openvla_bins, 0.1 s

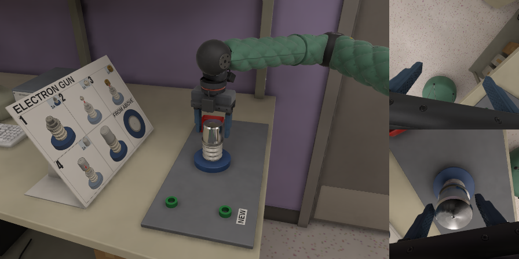R 51 2 876, 2 87 50, 92 18 -35, 74. L -274 117 295, 2 87 49, -10 -49 87, 110. Camera 557, -2 -87 -49

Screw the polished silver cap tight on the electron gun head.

128 120 123 128 114 120 171 128 128 128 128 128 128 255
